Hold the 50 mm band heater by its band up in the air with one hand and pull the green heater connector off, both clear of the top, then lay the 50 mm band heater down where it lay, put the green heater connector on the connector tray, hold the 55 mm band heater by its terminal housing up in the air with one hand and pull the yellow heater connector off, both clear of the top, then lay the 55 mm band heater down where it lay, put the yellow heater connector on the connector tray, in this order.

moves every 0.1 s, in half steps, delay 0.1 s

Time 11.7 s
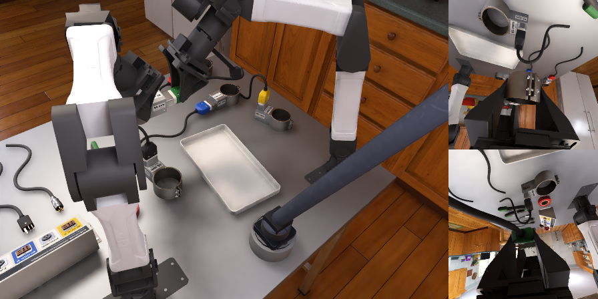C547 R483632414439570464555506417035 L460639401538584539427501568056

hold
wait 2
R724570613531554400500 L348522357438462564500
R717570625533568401500 L347522356438448561500
R715568628532572402500 L347522356436444560500
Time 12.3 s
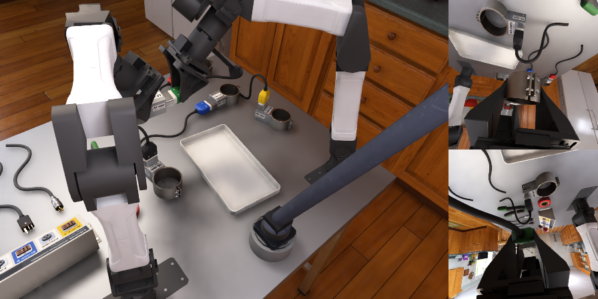C547 R483632414439571464557507418035 L460639401538584539428500569056

hold
hold
hold
hold
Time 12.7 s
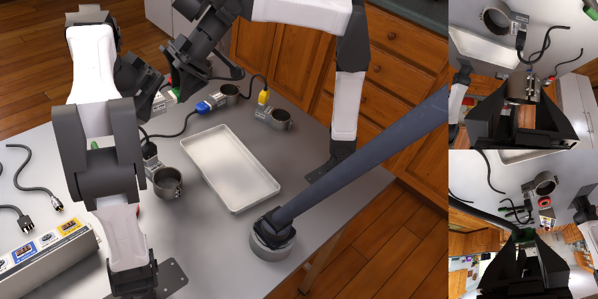C547 R483632414439571465554504416035 L460639401538584539425503566056

hold
R718570614533546404500 L347522363443472568500
R724570603533534404500 L348522365445486569500
R726570599533530404500 L347522366446488570500
hold
L348522365445486569500
hold
